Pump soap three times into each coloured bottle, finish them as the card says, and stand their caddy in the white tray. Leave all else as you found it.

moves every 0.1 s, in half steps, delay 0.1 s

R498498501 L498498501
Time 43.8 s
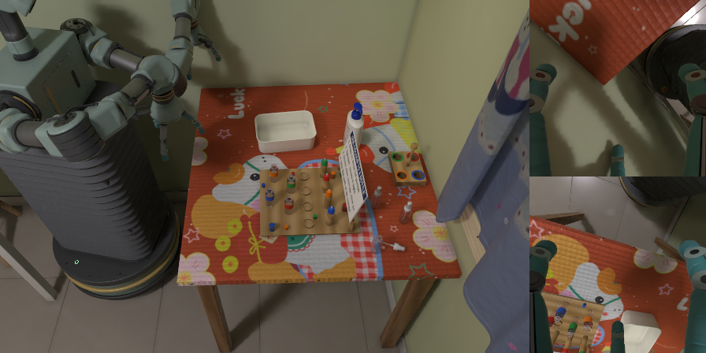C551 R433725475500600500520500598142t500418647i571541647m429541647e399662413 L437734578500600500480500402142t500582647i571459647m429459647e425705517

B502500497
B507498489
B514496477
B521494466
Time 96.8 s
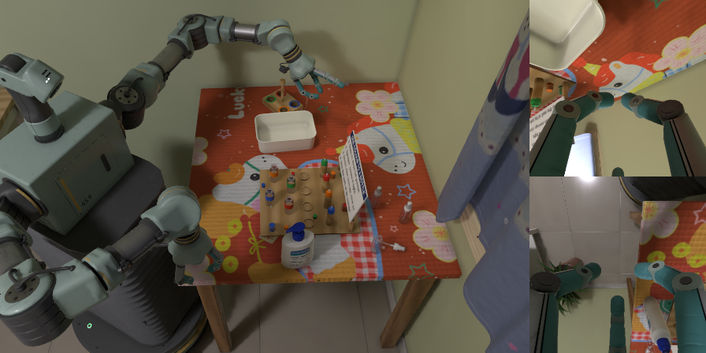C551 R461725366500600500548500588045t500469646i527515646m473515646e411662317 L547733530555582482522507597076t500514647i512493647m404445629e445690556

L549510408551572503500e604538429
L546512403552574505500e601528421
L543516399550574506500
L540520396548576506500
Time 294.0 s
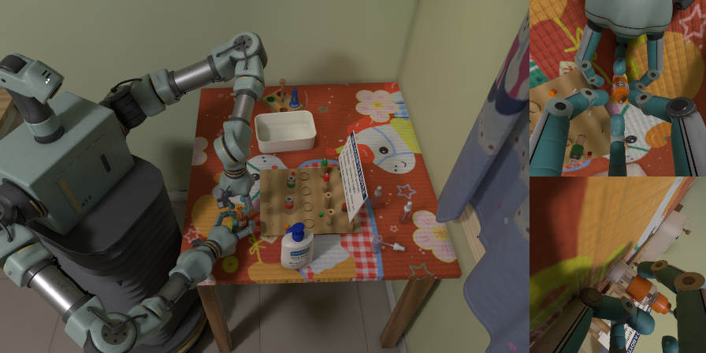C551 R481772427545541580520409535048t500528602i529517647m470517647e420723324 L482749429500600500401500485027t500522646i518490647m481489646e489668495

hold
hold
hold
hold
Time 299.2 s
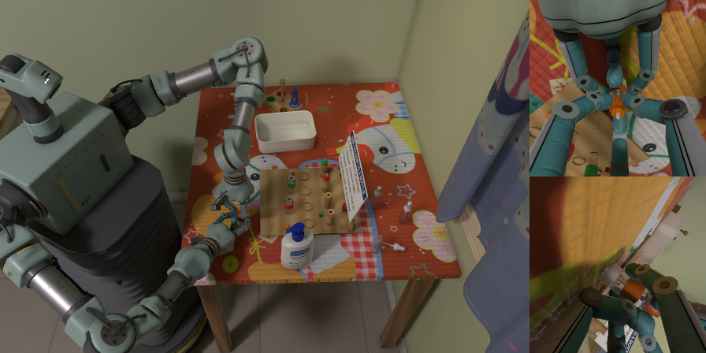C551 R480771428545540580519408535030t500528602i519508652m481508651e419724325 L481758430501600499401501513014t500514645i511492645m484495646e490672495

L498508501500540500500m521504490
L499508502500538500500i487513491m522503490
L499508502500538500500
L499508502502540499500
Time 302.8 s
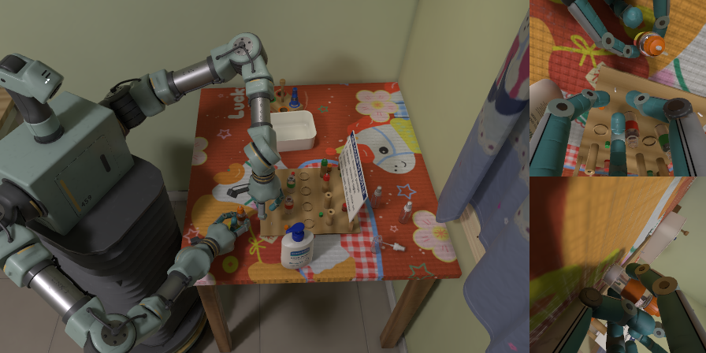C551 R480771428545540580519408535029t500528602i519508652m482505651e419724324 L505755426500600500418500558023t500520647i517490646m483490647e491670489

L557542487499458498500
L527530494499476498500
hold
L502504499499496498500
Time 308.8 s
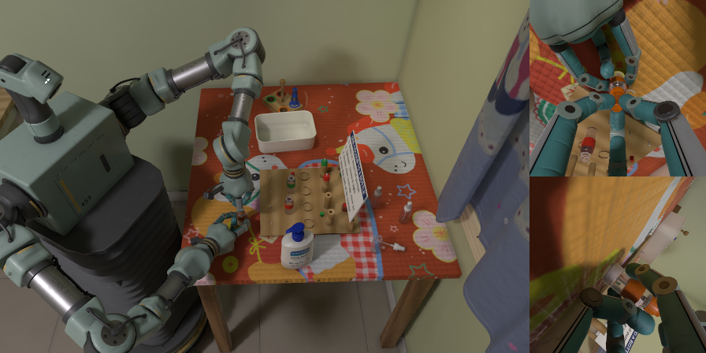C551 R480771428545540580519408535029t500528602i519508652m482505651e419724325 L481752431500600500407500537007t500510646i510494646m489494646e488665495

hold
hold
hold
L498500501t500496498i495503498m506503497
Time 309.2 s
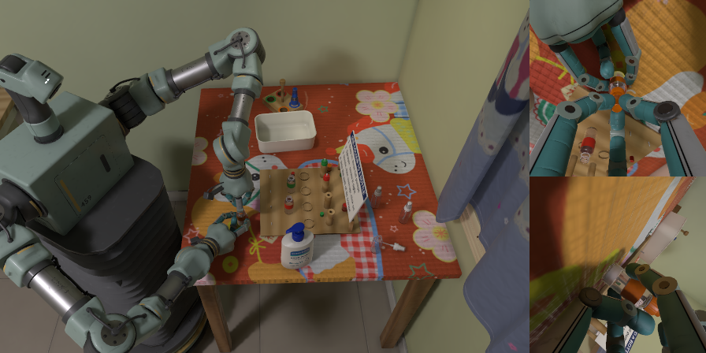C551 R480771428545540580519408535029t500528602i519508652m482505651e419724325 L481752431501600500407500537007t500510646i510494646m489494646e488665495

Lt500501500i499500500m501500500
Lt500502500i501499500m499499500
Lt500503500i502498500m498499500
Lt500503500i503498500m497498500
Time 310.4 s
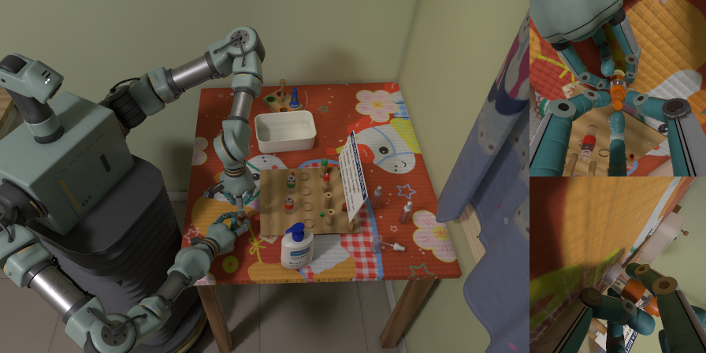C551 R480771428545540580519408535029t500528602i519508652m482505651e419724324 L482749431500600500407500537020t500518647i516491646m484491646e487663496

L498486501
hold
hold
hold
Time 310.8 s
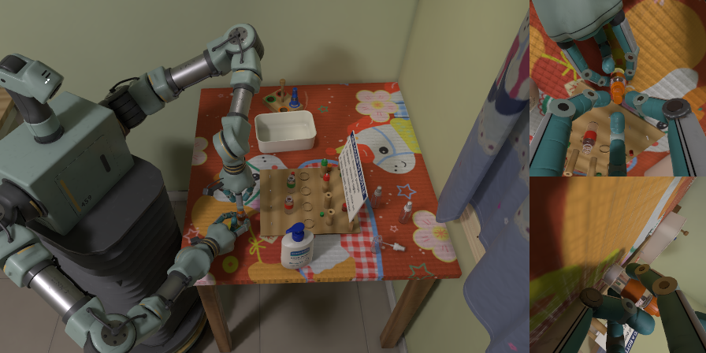C551 R480771428545540580519408535029t500528602i519508652m482505651e419724324 L482747431500600500407500537020t500518647i516491646m484491646e487663496

L496496499t500496500i497502500m502502500
L496496499499500502500t500495500i496502500m503502500
Lt500495500i496502500
Lt500495500i496502500m503502500
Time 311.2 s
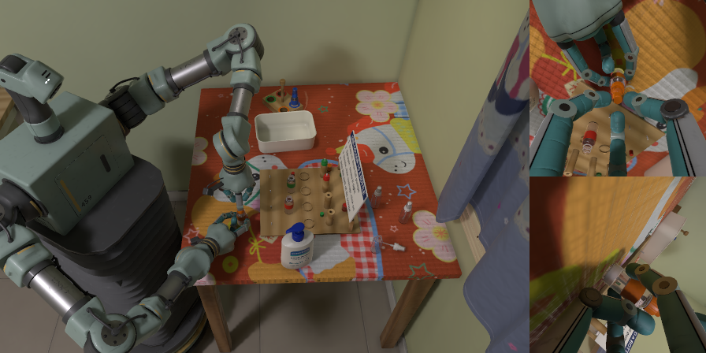C551 R480771428545540580519408535029t500528602i519508652m482505651e419724324 L481747431500600500407500537015t500515647i513492647m486492646e487663497

Lt500495500i496502500m503502500
Lt500495500i496503500m503502500
L498500499t500495500i496503500m504502500
Lt500495500i496503500
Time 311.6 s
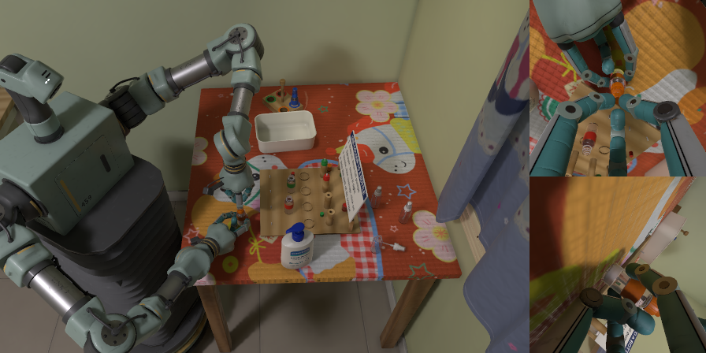C551 R480771428545540580519408535029t500528602i519508652m482505651e419724324 L481747431499600500407499537005t500509647i509495647m489494646e487663497

Lt500496500i495502500m504502500
Li495502500m504502501
Lm504502500
Lm505503500
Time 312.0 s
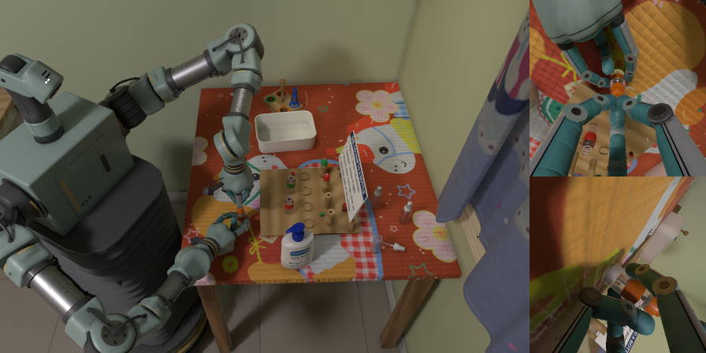C551 R480771428545540580519408535029t500528602i519508652m482505651e419724324 L481748431499600500407499537000t500507648i507495648m492495647e487663496

Lt500494497i493505496m505503497
hold
Lt500495498i494504496
Lt500494497i493504496m505503497
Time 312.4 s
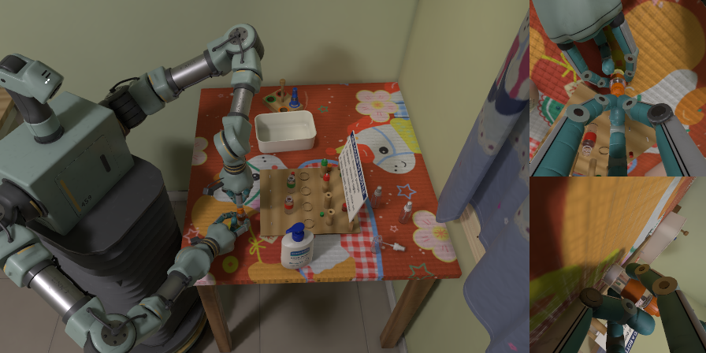C551 R480771428545540580519408535029t500528602i519508652m482505651e419724324 L481748431499600500407499537000t500507648i506496648m493496647e487663496

L498498501
hold
Li493505496
L498500501
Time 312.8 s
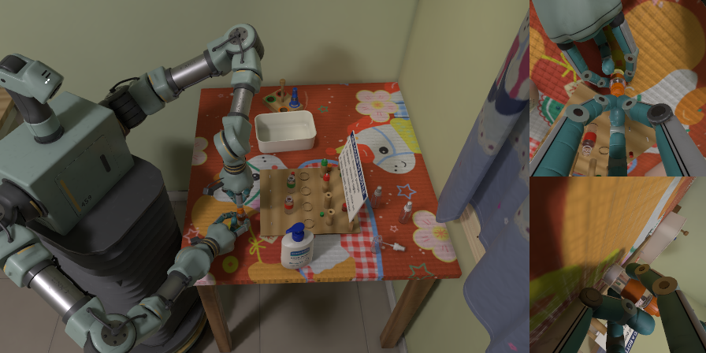C551 R480771428545540580519408535029t500528602i519508652m482505651e419724324 L481748431499600500407499537000t500506647i506496648m493496647e487663497

Lt500495497i493504496
L498502501
L498502501
L498502501i494504496
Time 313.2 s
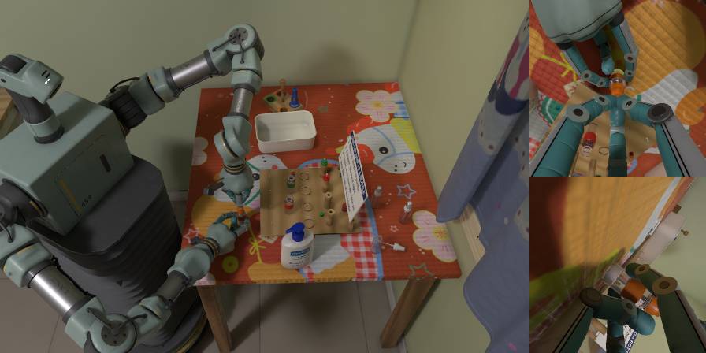C551 R480771428545540580519408535029t500528602i519508652m482505651e419724325 L481748431499600500407499537000t500506647i506496648m493496647e487663497

L498502499m505503497
L498502499
Lt500487493i484509489m515509490
Lt500479487i474515479m524514481
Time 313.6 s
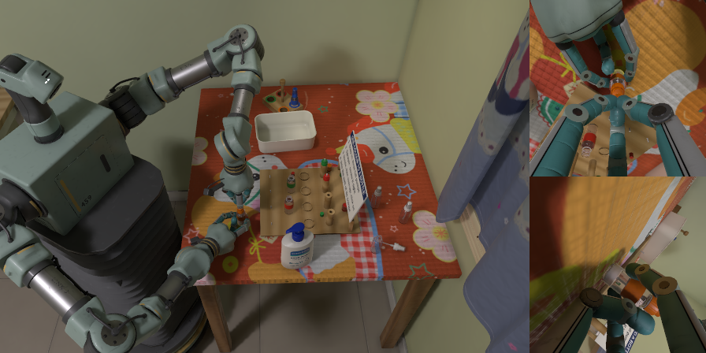C551 R480771429545540580519408535029t500528602i519508652m482505651e419724325 L481748431499600500407499537000t500506647i506496648m493496647e487664496

Lt500475484i469518474m528517476
Lt500475484i470518474
hold
hold
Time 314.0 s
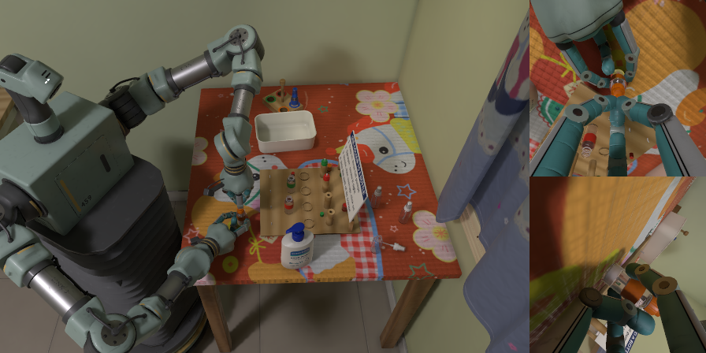C551 R480771428545540580519408535029t500528602i519508652m482505651e419724325 L481748431499600500407500537000t500505647i506496647m494496647e487664496

hold
Lm528517476
hold
L496496501
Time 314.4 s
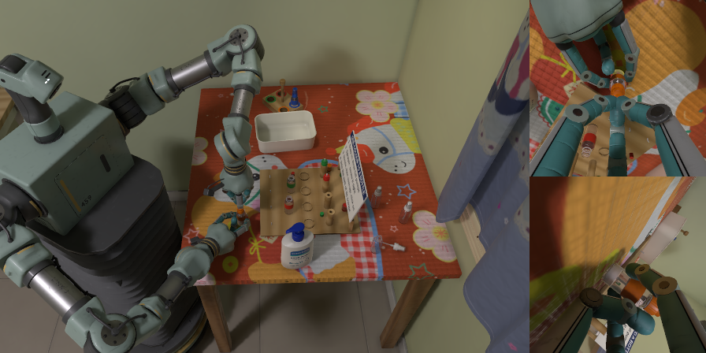C551 R480771428545540580519408535029t500528602i519508652m482505651e419724325 L481748431499600500407499537000t500505647i506496647m494496647e487664496

L496494501
L496494499
L496496499
L496500499
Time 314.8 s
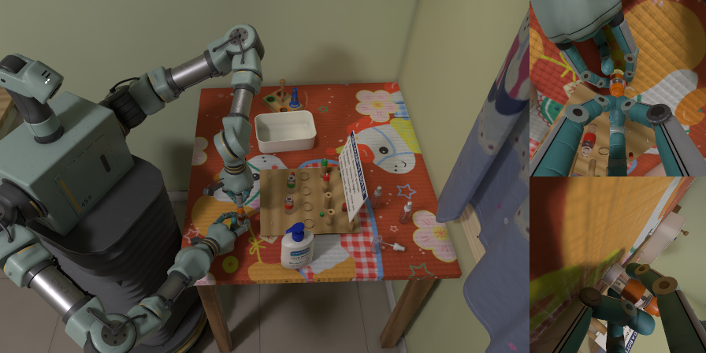C551 R480771429545540580519408535029t500528602i519508652m482505651e419724325 L481748431499600500407499537000t500505647i506496647m494496647e487663497

L496502499
L496504499
L498506501
hold
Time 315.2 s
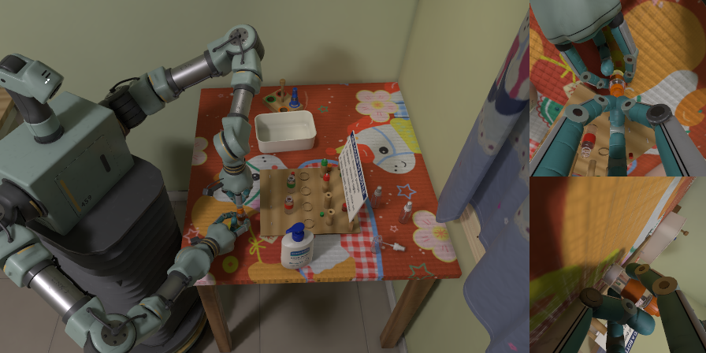C551 R480771429545540580519408535029t500528602i519508652m482505651e419724325 L481748431499600499407500537000t500505647i506496647m494496647e487664496

L498504501
hold
hold
hold
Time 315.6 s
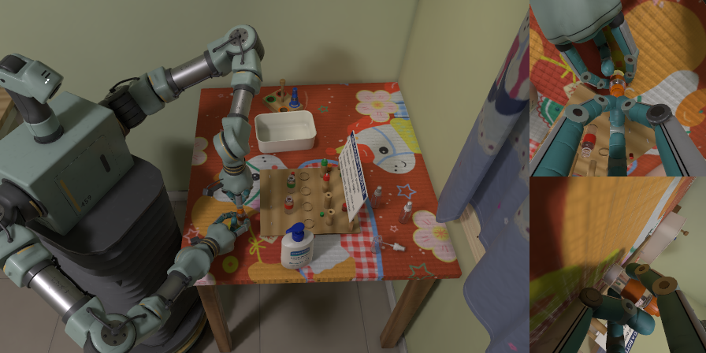C551 R480771429545540580519408535029t500528602i519508652m482505651e419724325 L481749431499600499407500537000t500505647i506496647m494496647e487664496

hold
L499506502
L499508502
L499510502
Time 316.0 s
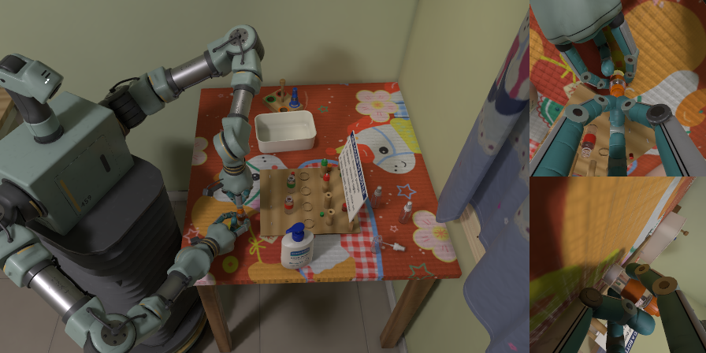C551 R480771428545540580519408535029t500528602i519508652m482505651e419724325 L481749431500600499407500537000t500505647i506496647m494496647e487664496

hold
hold
hold
L497512503
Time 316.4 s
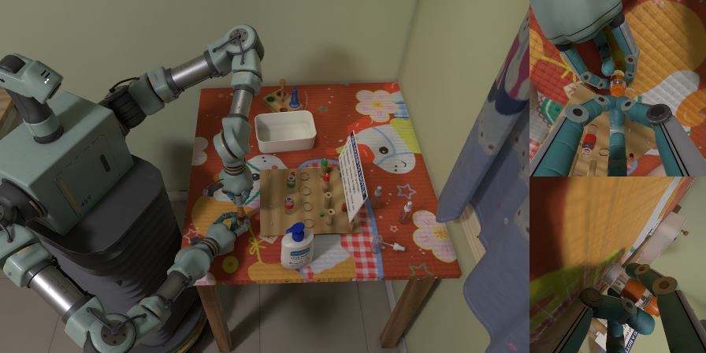C551 R480771428545540580519408535029t500528602i519508652m482505651e419724325 L481749431500600499407500537000t500505647i506496647m494496646e487664496

L497514505
L497518505
L497518505
L497522505
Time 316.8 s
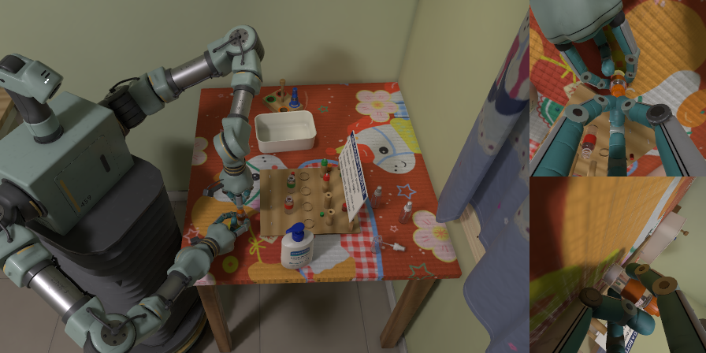C551 R480771428545540580519408535029t500528602i519508652m482505651e419724325 L481749431500600499407500537000t500505647i506495647m494496646e487664497

L497524505
L497526505
L497524503
hold
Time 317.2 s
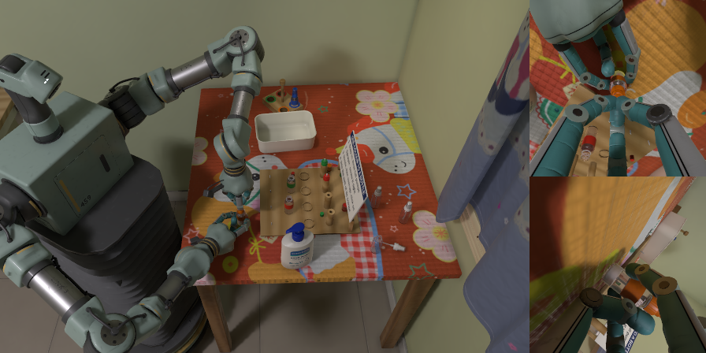C551 R480771429545540580519408535029t500528602i519508652m482505651e419724325 L481750431500600499407500537000t500505647i506495647m494496647e488665497

hold
L497524505
hold
hold
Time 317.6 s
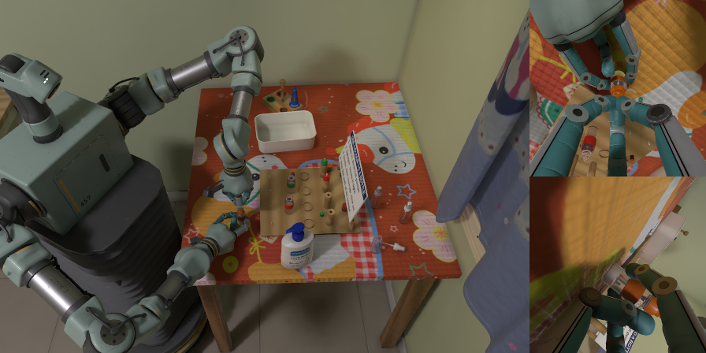C551 R480771429545540580519408535029t500528602i519508652m482505651e419724325 L481750431500600499407501537000t500505647i505495647m493496647e488665497

hold
L497510503t500479486i473517477m525515479
L498496501t500495494i489508490m510507491
L498474501t500513499i508497498m493496499
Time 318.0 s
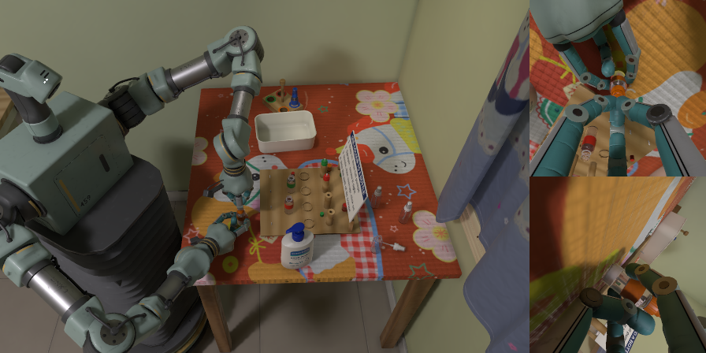C551 R480771429545540580519408535029t500528602i519508652m482505651e419724325 L481750431500600499407500537000t500505647i505495647m493496647e488665497

L498452501502498499500t500519500i515492499m486492500
L504434501501492498500e483460507
L513434502499478498500e482462510
L537452505499446496500
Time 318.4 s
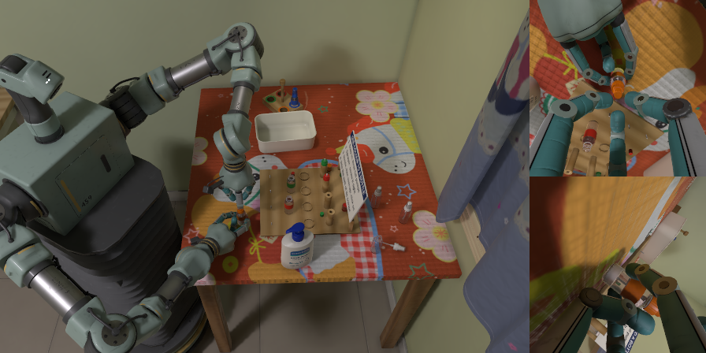C551 R480771429545540580519408535029t500528602i519508652m482506651e419724325 L482743431500600500406500534026t500522646i518489646m482490646e485660498

L559472509498414492500
L576488515495388491500
L583494519495376489500
L587498524493372490500
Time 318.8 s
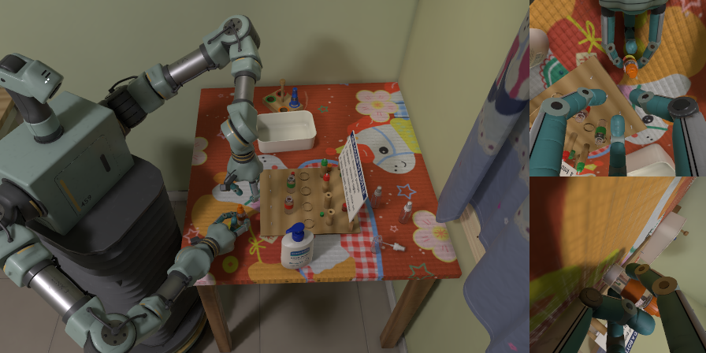C551 R480771429545540580519408535029t500528602i519508652m482506651e419724325 L490738433503600499400503494032t500524647i520488646m480488646e484659500

L588498530493372490500
L588498534491372490500
L587498538491372490500
L584498542488370489500e502516512
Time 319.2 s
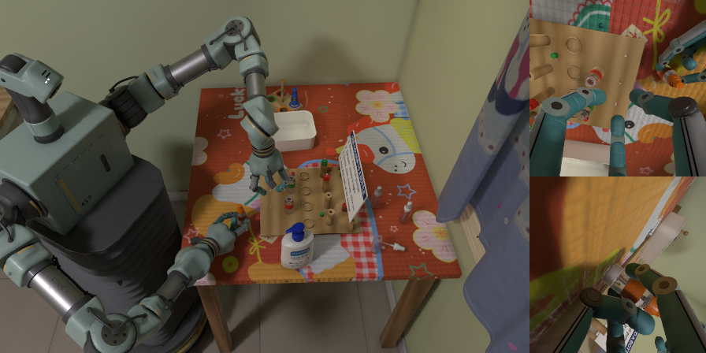C551 R480771429545540580519408535029t500528602i519508652m482506651e419724325 L508738438510600500439506421032t500524647i520488646m479488646e484664505

L580498545488370489500e501514510
L578498550488372489500
L576498552486372490500
L574498557486372490500
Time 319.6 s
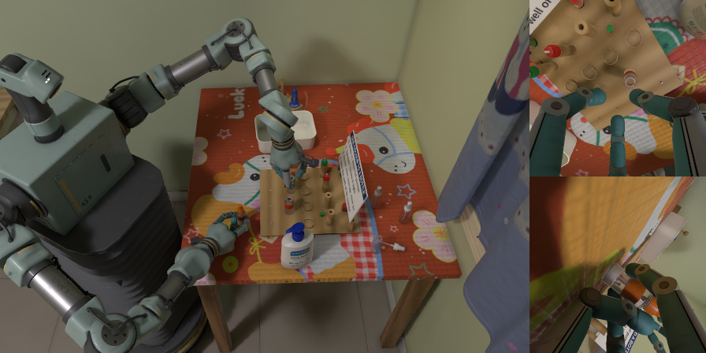C551 R480771429545540580519408535029t500528602i519508652m482506651e419724325 L522738446515599502510501401032t500524647i520488646m479488646e484666508

L570496560486372488500
L567496561486372488500
L563498564486370488500
L560498567486370488500
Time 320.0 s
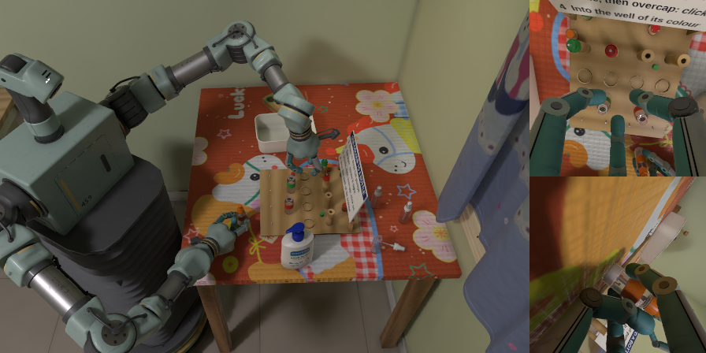C551 R480771429545540580519408535029t500528602i519508652m482506651e419724324 L535738457518598506575491435032t500524647i520488646m479488646e484670511

L557498571486372488500
L554496574485372486500
L549496573485372486500e502512501
L545496574487372485500
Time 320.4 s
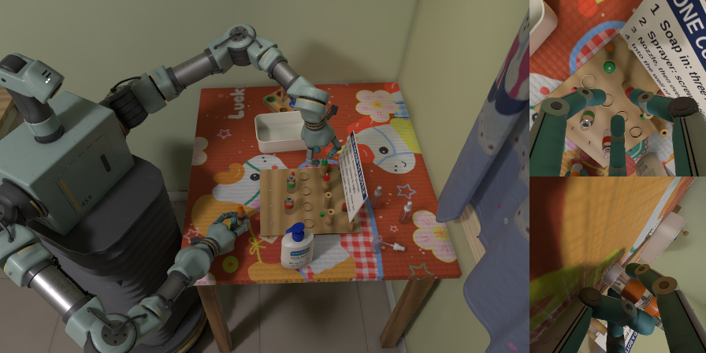C551 R480771429545540580519408535029t500528602i519508652m482506651e419724324 L545739469518598511598481505032t500524647i520488646m479488646e484673512

L540500569487378485500
L529526554490406488500
L517556537495440491500
L508584519498472494500
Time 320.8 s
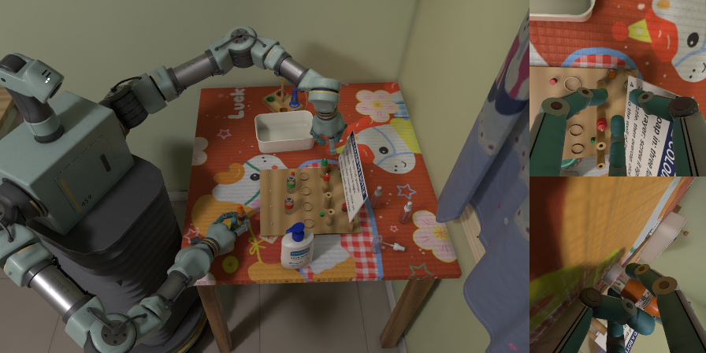C551 R480771429545540580519408535029t500528602i519508652m482506651e419724324 L551740479516598515576478561032t500524647i520488646m479488646e485675512

L502596506
L498588501
L498570499500500500500
L498540499
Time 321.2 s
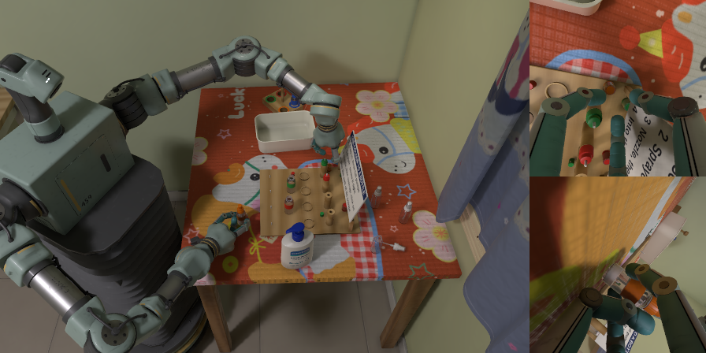C551 R480771429545540580519408535029t500528602i519508652m482506651e419724324 L552755482516597517567477570032t500524647i520488646m479488646e486683512

hold
hold
hold
hold
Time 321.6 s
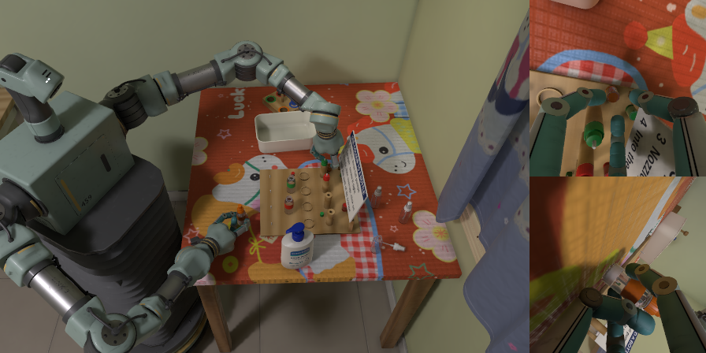C551 R480771429545540580519408535029t500528602i519508652m482506651e419724324 L552760482516597517567477570032t500524647i520488646m479488646e487686512

hold
L498518499
L497538497498500501500
L497546497
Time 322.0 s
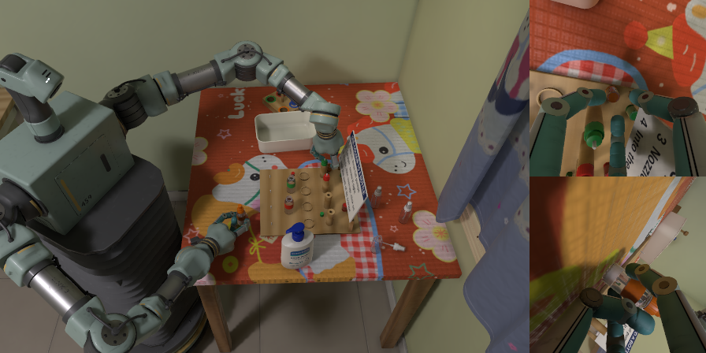C551 R480771429545540580519408535029t500528602i519508652m482506651e419724324 L552762482516597517567477570032t500524647i520488646m479488646e487687512

L498540499
L498524499
hold
hold
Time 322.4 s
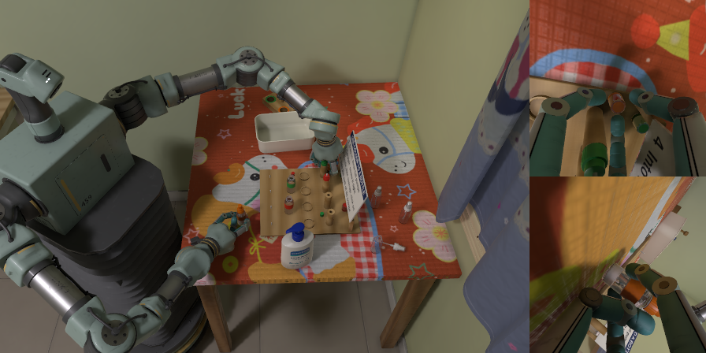C551 R480771429545540580519408535029t500528602i519508652m482506651e419724324 L552769481515598516567478571032t500524647i520488646m479488646e488690511

hold
hold
Lt500496500i497502500m503502500
Lt500495500m504502500
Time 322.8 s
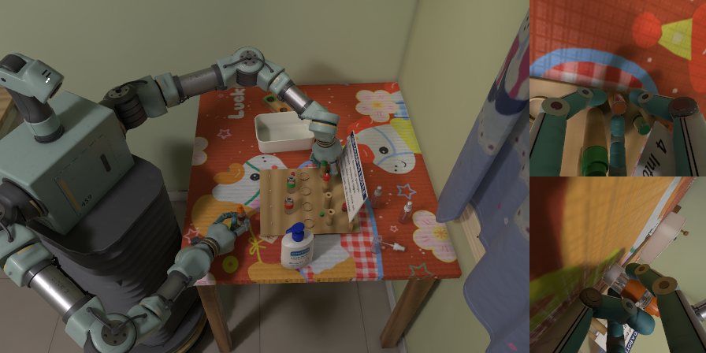C551 R480771429545540580519408535029t500528602i519508652m482506651e419724324 L552769481516597516567478571032t500524647i520488646m479488646e488690511

Lt500495500i497502500m504502500
L498496501t500495500i496502500m504503500
Lt500495500i497502500m504503500
Lt500495500i497502500m504503500
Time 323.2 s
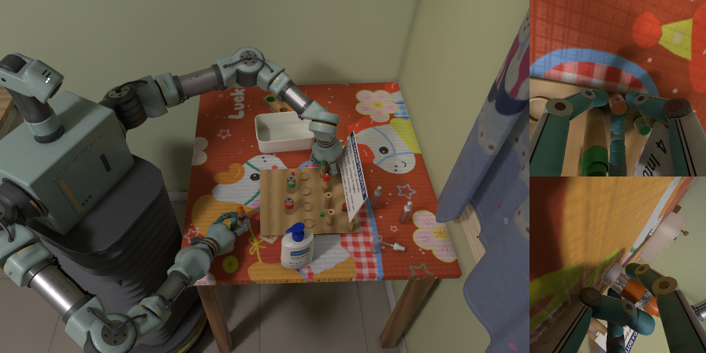C551 R480771429545540580519408535029t500528602i519508652m482506651e419724324 L552769481516597516567478571021t500518647i517490646m484491647e488690511

Lt500495500i496502500m504502500
Lt500499500i496502500m501500500
Lt500497498i496502498m505503497
Lt500491495i490506494m512507493
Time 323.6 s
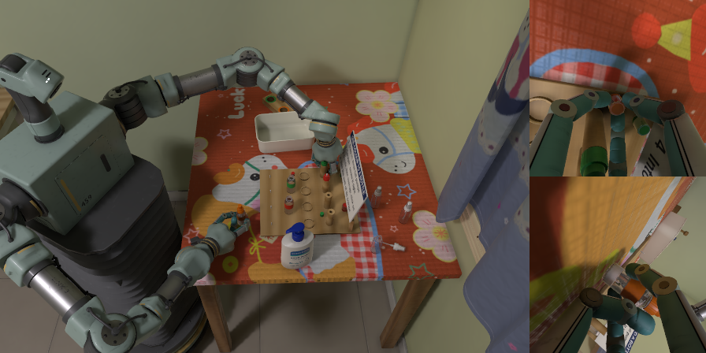C551 R480771429545540580519408535029t500528602i519508652m482506651e419724324 L552769481516597516567478571016t500515647i515491647m486492647e488690511

Lt500489494i487508492m515508492
Lm513508493
Li488507493m513507493
Lt500491496
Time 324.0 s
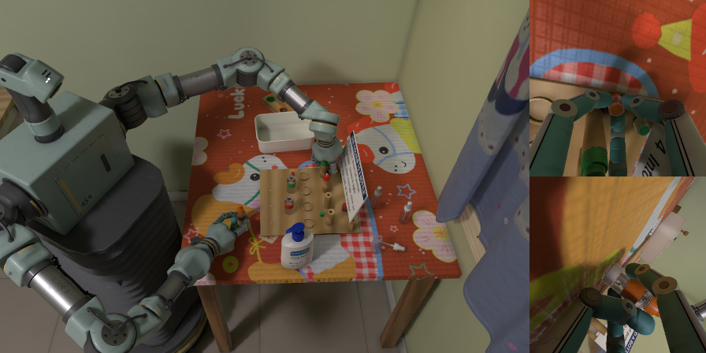C551 R480771429545540580519408535029t500528602i519508652m482506651e419724324 L552769481516597516567478571013t500513646i514492646m487493646e488690511

hold
Li487506493
hold
hold
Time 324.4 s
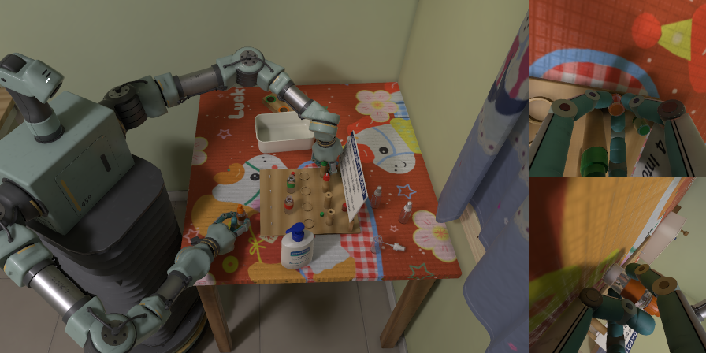C551 R480771429545540580519408535029t500528602i519508652m482506651e419724324 L552769481516597516567478571013t500513646i514492646m487493646e488690511

L498494499
L498476499
L498452499
L498430501
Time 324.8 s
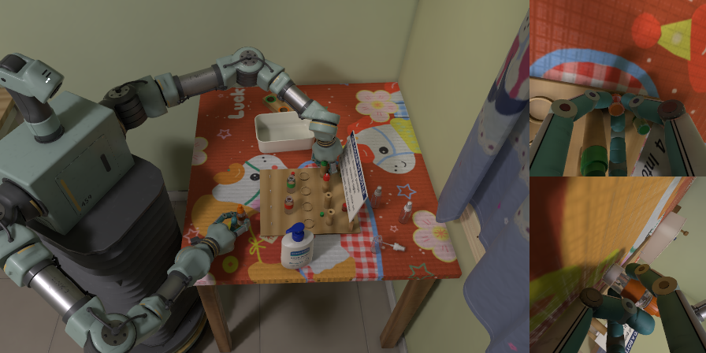C551 R480771429545540580519408535029t500528602i519508652m482506651e419724324 L552768481516597516567478571013t500513646i514492646m487493646e488690511

L496418501
L496412501
L495410497
L484414488
